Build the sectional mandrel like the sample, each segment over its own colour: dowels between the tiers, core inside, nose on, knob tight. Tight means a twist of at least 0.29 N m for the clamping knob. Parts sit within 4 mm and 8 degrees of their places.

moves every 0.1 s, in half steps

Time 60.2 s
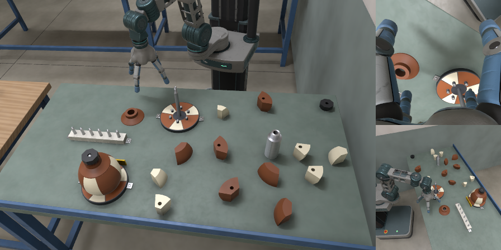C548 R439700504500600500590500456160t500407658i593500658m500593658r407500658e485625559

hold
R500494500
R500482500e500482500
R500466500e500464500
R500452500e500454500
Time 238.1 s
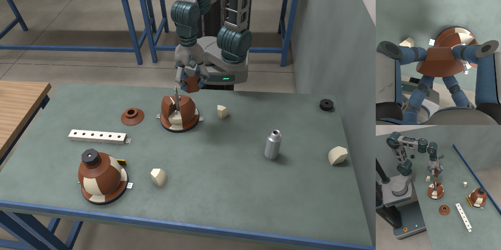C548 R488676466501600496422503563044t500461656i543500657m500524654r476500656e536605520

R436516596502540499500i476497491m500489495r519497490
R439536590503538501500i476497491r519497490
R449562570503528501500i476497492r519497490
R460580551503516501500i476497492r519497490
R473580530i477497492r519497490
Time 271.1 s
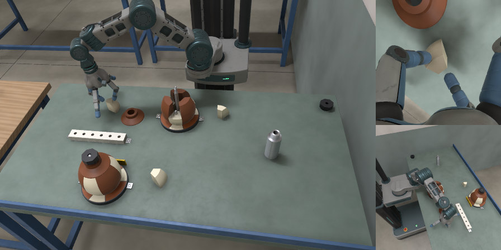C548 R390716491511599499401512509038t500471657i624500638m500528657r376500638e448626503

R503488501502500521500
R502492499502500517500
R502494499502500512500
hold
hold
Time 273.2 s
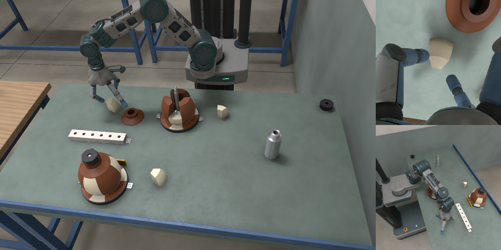C548 R392712490497600503438500421049t500466657i624500638m500534657r376500638e460619501

R504500500502440504500e515498499
R504500500501444502500
R504502500501452502500
R503502501501462502500
R502502499501472502500
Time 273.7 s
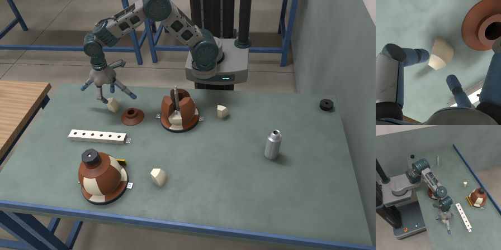C548 R393712490493600501479500402049t500466657i624500638m500534657r376500638e462618501

R502504499501482502500
R500502500500492500500
R500500500500498500500
hold
R500500500
R498502501
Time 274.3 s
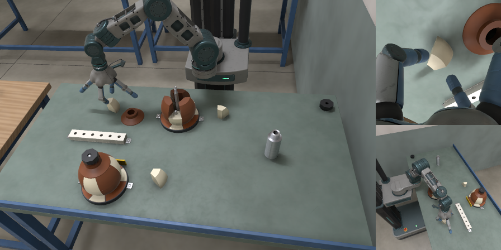C548 R393713490493600501485500401049t500466657i624500638m500534657r376500638e462618501

R498516501
R498528501
R501532502
R501526502
R503514501
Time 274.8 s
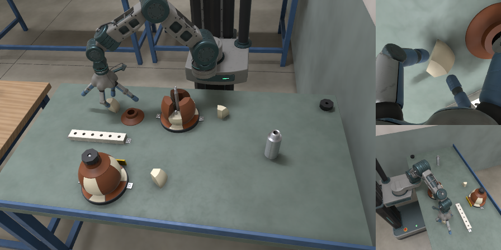C548 R393719490493600501485500401049t500466657i624500638m500534657r376500638e460620501

R500504500
R500500500
Rt500505500m500496500
hold
Rt500505500m500496500
Rt500505500m500496500
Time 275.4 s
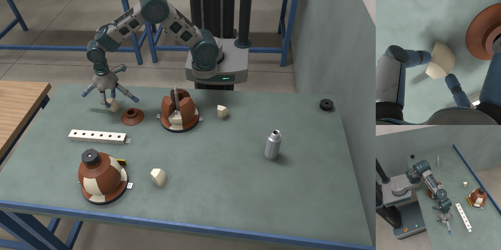C548 R393720490493600501485500401041t500471657i624500638m500531657r376500638e460620501

Rt500505500m500496500
Rt500501500m500496500
Rt500502499m500496499r501500501
Rt500506497i497500503m500491496r504500503
Rt500510496i493500506m500487494r507500506
Ri493500506m500487494r507500506
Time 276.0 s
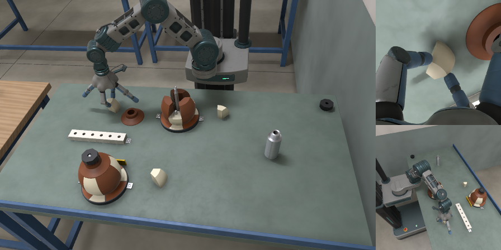C548 R393720490493600501485500401036t500474657i621500641m500528657r379500641e460620501

Rt500510496i493500506m500486494r507500505
Ri493500505r507500505
Ri493500505r507500505
Ri493500505m500485494r507500505
Ri493500505r507500505
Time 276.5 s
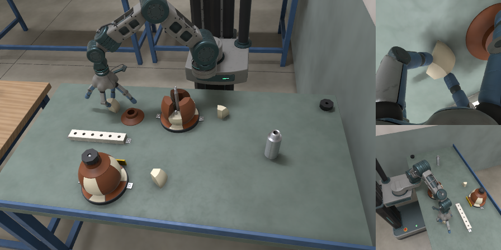C548 R393720490493600501485500401035t500474657i611500649m500528657r390500649e460620501

R500498500i493500504r507500504
R502486499i498500501r507500504
R504472500500498500500
R520456498500496500500i498500501r505500503
R537446496500492500500
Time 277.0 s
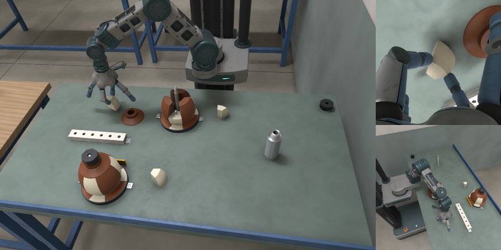C548 R395714490493600501486500401035t500474657i606500652m500528657r398500654e463617501

R558436494500488500500i496500502r503500501
R575432491500486500500
R588434491502484499500i497500502
R597436491501484497500i497500502r501500501
R602440491501484497500
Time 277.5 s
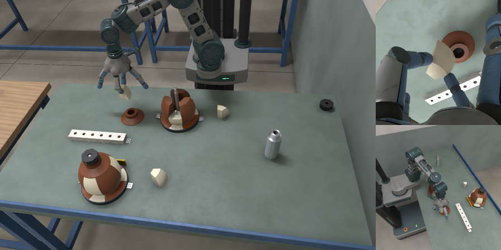C548 R415697488492600500499500400035t500474657i601500655m500528657r402500655e486608504

R603446490501484497500i500500499
R607450488501484497500
R607454488501484497500i501500499r499500499
R610460489502484499500i497500501
R611466488502484499500
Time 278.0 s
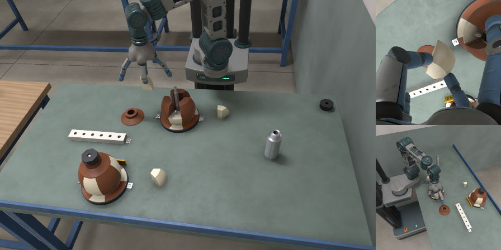C548 R443684485492600499514500401035t500474657i600500654m500528657r402500656e515605509

R615472486501482497500r501500500
R614478484501482497500
R616488483501482497500
R615500481499482498500
R605520480499484498500
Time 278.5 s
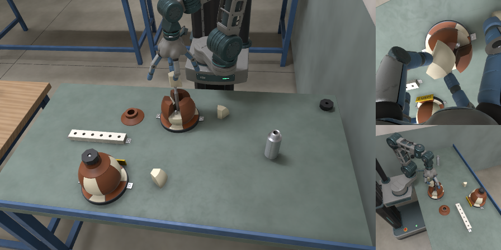C548 R474680481493600498530500405035t500474657i598500655m500528657r403500656e538607522

R588538478501486497500
R552554479501490497500
R518560483
R496550488
R489532492
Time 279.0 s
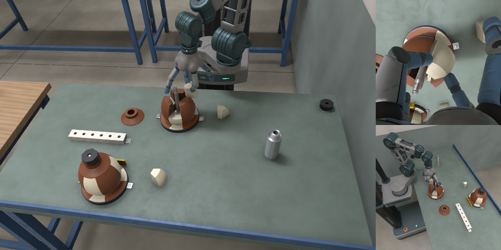C548 R486693476494600498536500407035t500474657i598500655m500528657r403500656e539606525

R492516498
hold
hold
R500498500
hold
R496502497
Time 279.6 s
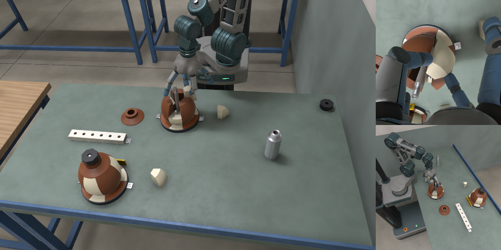C548 R485695475494600497536500407035t500474657i598500655m500528657r403500656e538606524

R494506497499502503500
R492506498
R493506499
R495508498498500501500
R497510499
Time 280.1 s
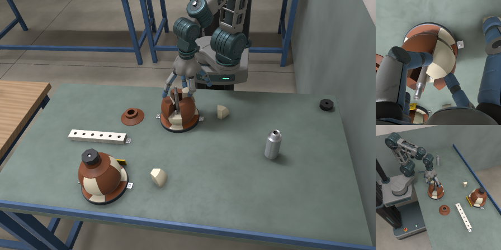C548 R483697475492600497536500407035t500474657i598500655m500528657r403500656e537606523

R500508500
R500508500
hold
R500502500
hold
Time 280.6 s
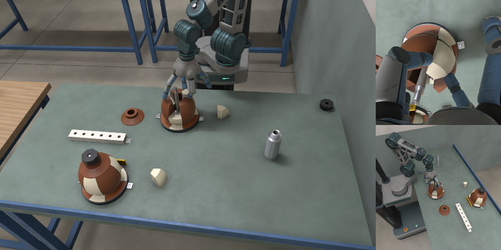C548 R483699475492600496536499407035t500474657i598500655m500528657r403500656e536606523

hold
Rt500505498m500491497
R500498500t500501500m500498500
Rt500498500m500502500
Rt500496500m500503500
Rm500503499
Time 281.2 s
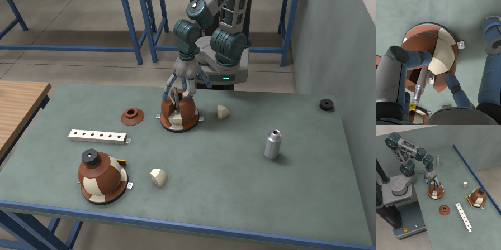C548 R483698475492600496536499407040t500471657i598500655m500530657r403500656e536606523

Rt500496500i508500496m500502500r492500496
Rt500497500i514500492r483500490
R500498500i515500491m500501500r482500489
R501488497i514500491r483500488
R501478490t500499500i511500493m500501500r488500491
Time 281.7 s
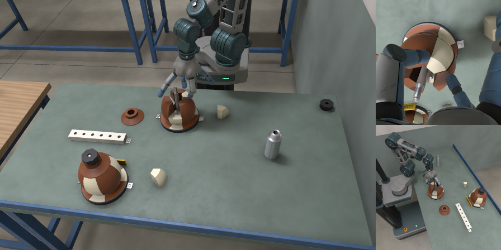C548 R483697474492600496536499407046t500468657i614500646m500532657r383500644e537606523

R506478469500502500500i509500494
R509482445500506500500i507500494r495500496
R509486420500512500500e468494458
R508488405500518500500t500499500i503500497m500502500
R503494396500522500500
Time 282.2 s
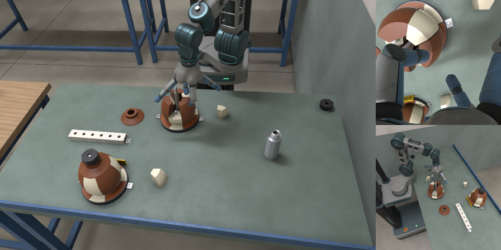C548 R485692456492600498526500403048t500467657i623500639m500534657r376500638e530605515

R493496390500524500500
R483502389499526498500
R477506390497526499500
R469512392497528499500
R464516395497528499500
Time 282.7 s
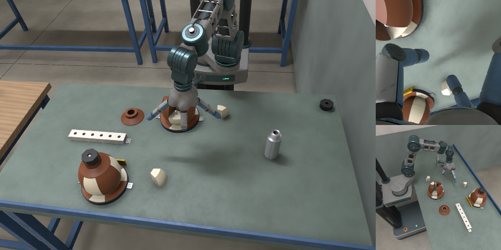C548 R480694426492600501501501400050t500466657i624500638m500535657r376500638e517610491

R457522398497528499500
R450526402497528499500
R443532408498528501500
R439536412498528501500
R438540420497528499500
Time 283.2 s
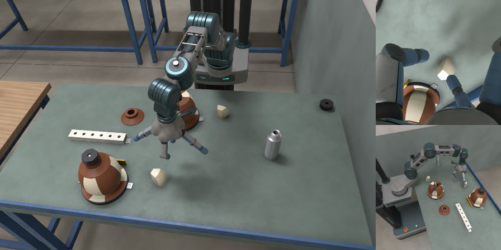C548 R467702402493600504475502403050t500466657i624500638m500535657r376500638e502625466

R438542431496526500500
R445540448496522500500
R457536462498518501500
R469532476498512501500
R479526486497508499500
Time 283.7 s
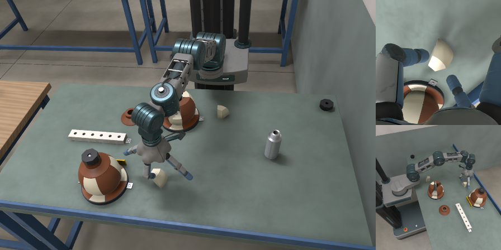C548 R456712391494600504459501409050t500466657i624500638m500535657r376500638e490640453

R490512494
R496502497498500501500
hold
hold
R498514501
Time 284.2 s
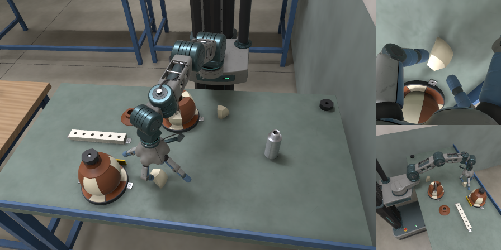C548 R455713390494600503458500409050t500466657i624500638m500535657r376500638e489642453

R496528502e505512502
R496532502e504516500
R500524500
R500514500
hold
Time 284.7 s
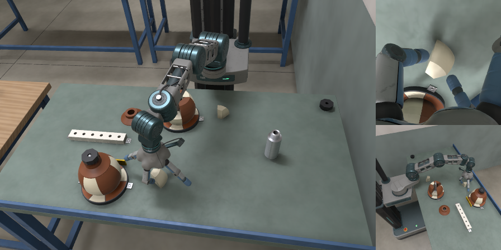C548 R455719390494600503458500409050t500466657i624500638m500535657r376500638e489645452

hold
Rt500504500m500496500
hold
Rt500504500m500496500
Rt500504500m500496500
Rt500504500m500496500
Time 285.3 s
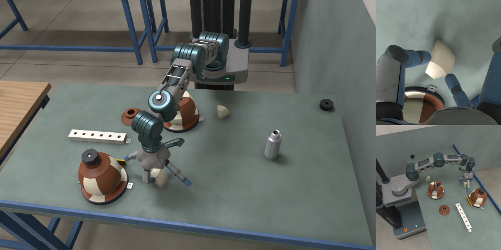C548 R455719390494600503458500409041t500471657i624500638m500530657r376500638e489645452

Rt500504500m500496500
Rt500501500m500499500
Rt500503498i499500501m500494497r501500501
Rt500507497i496500504m500489496r505500504
Rt500509496i493500506m500486494r507500506
Ri493500506r507500506
Rt500509497i493500506r507500505
